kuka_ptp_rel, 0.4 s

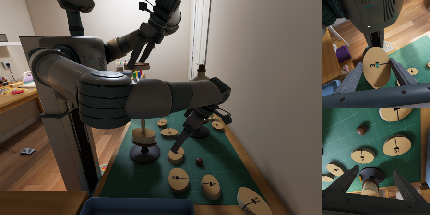R joints 86 41 -95 88 -69 92 69, 565 -236 141, -40 17 -90, -40 -92 0, 100. L joints 111 -2 -85 85 -36 103 -99, 367 -111 434, -54 14 -83, 25 97 0, 79. Torso joints 698. Base. Camera 563 -780 528, -13 91 -40, 99 13 -2

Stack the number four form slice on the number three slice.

R: PTP_REL {A1 -2.26, A2 2.27, A3 0.96, A4 1.44, A5 3.53, A6 -7.10, A7 13.15}
L: PTP_REL {A1 -0.87, A2 -3.46, A3 -0.95, A4 -5.63, A5 -1.25, A6 1.15, A7 -2.20}
L: GRIP(69.2)
